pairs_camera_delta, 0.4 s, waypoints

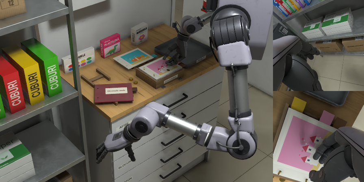R 159 -162 2128, -76 65 0, 48 57 66, 22, tips 15 28 124, 22 65 125, 5 66 125, -11 40 66, -27 38 59. L -71 237 1467, 0 80 59, 98 11 -15, 96, tips 15 12 123, 26 -105 124, 5 -106 125, -16 -106 122, -40 -102 103. Base. Camera 1239, 0 -81 -59

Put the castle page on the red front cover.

R: position x=+89 y=-60 z=+72 rotation rx=-3.3 ry=-16.2 rz=-1.1 grip=-1 thumb thumb_x=+0 thumb_y=+0 thumb_z=+0 index index_x=+0 index_y=+0 index_z=+0 middle middle_x=+0 middle_y=+0 middle_z=-1 ring ring_x=+0 ring_y=+0 ring_z=+0 little little_x=+0 little_y=+0 little_z=-1 | L: position x=+0 y=+0 z=+0 rotation rx=-0.1 ry=-0.1 rz=+0.0 | base forward=+0 left=+0 turn_left=+0.0
